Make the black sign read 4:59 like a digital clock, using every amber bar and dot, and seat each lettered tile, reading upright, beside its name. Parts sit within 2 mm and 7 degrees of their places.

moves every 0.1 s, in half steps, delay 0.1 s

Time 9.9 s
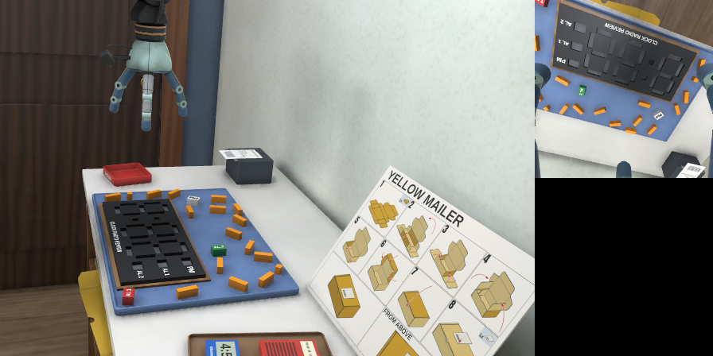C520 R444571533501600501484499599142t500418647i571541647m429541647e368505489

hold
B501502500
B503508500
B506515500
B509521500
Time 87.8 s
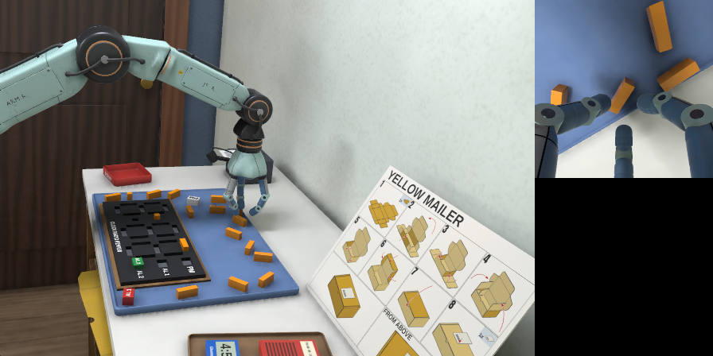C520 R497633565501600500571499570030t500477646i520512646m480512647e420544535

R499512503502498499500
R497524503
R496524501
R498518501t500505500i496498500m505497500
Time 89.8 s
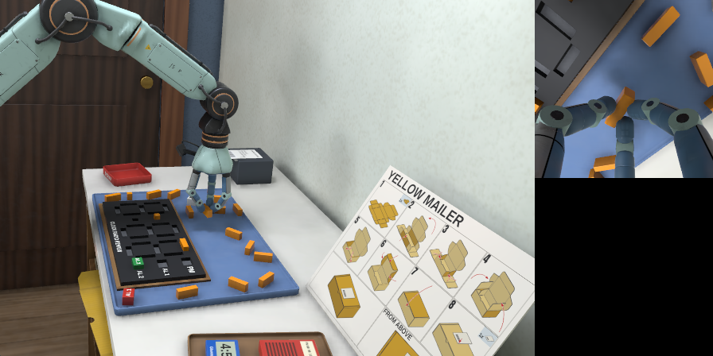C520 R471629550498600499589503546011t500483647i510507646m491507645e401520525

R448518469497518505500
R474524485
R494524496499502503500
R500516500
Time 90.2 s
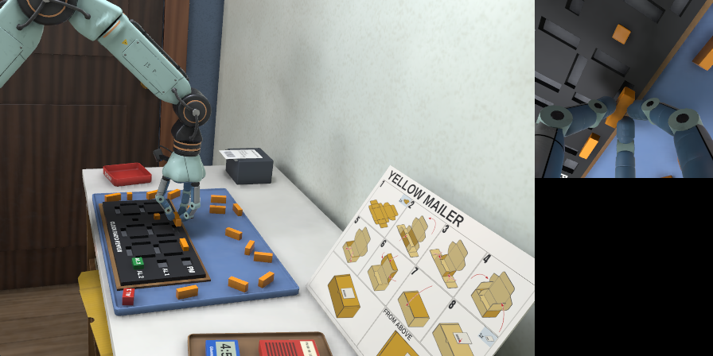C520 R461633544495600498594505535011t500483647i509507646m491507645e399518524

hold
hold
Rm501496499
hold
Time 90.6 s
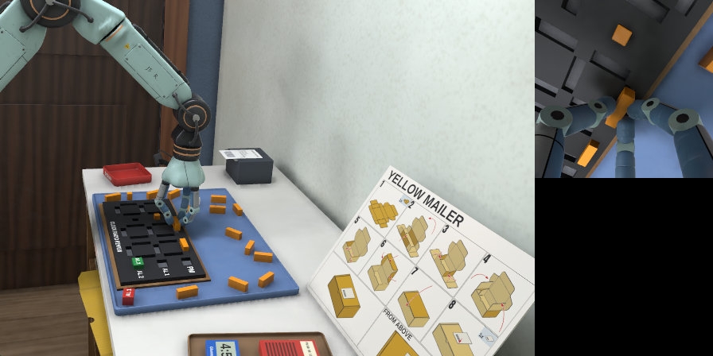C520 R461634544495600498594506535011t500483647i509507646m491507645e400519524

R500502500498502501500
R502502499496504501500i497497498m502497498
R503506501
R500510500
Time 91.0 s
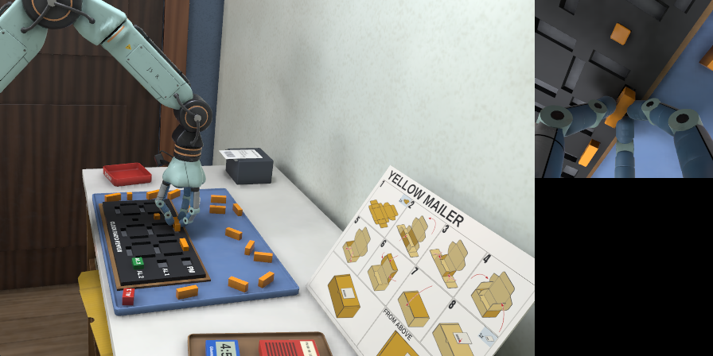C520 R461635544494600496594507533011t500483647i509507645m491507645e400519524

R498512501
R498512501
R500510500i500497499
hold
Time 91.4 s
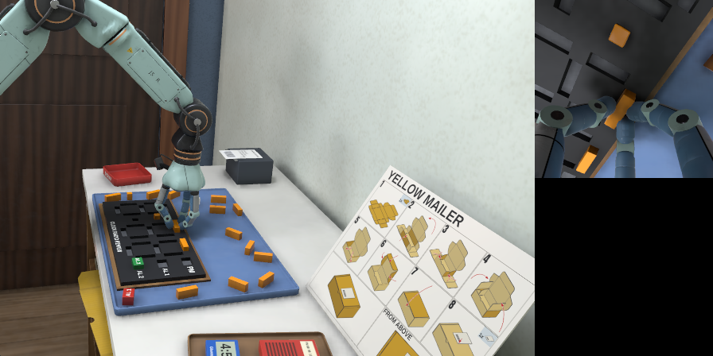C520 R461637544494600496594507533010t500483647i508507645m492507645e401520525

Ri498497499
hold
Rt500504498i498498499m501498499
Rt500501500i500499500m500499500
R500498500t500499500i501501500m499501500
Rt500497500i503502500m497502500
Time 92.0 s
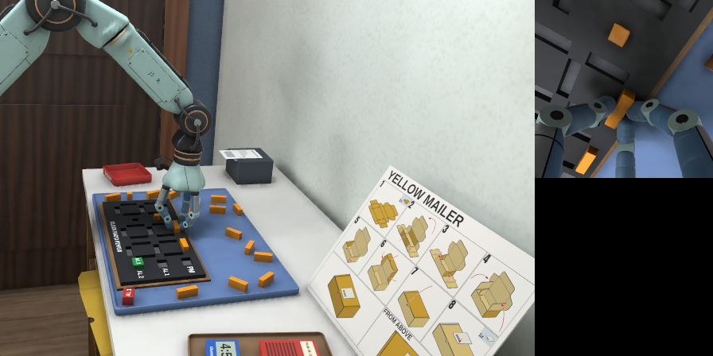C520 R461637544494600496594507533010t500482647i508507645m492507645e401520525

Rt500495500i505503500m495502500
Rt500494499i509504501m491503501
Rt500497499i508503501
Ri506502501m494502501
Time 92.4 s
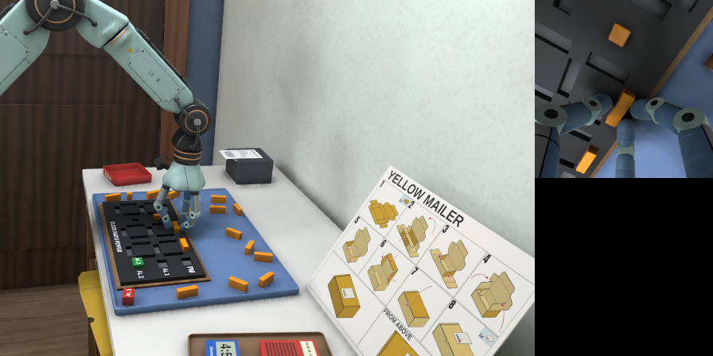C520 R461637544494600496594507533024t500476647i515511646m485510645e401520525

R500496500t500501500i504501501
R500482500i504501501m498501501
R504468501500498500500i502500501
R526472502500484500500
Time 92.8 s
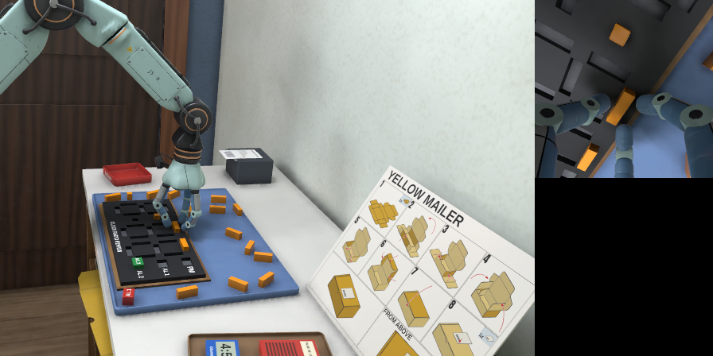C520 R461634544494600496594507533030t500477647i520512646m481512646e400519524

R550482505501470497500
R576492507503456497500
R593496507504446494500
R597502506506442494500
